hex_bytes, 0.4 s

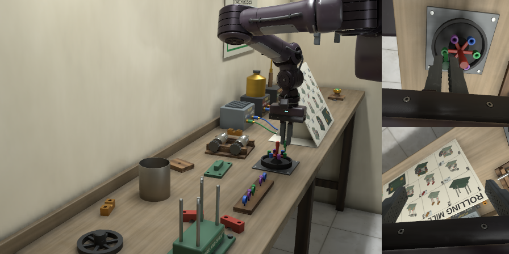R 499 155 1651, 0 100 0, -79 0 -62, 110. L 317 461 1402, 0 100 0, -90 0 44, 8. Base. Camera 554, 0 28 96, 100 -1 0

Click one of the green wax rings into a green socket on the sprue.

8008008008008008000007FE8008B57FC7F1801FEE800800800
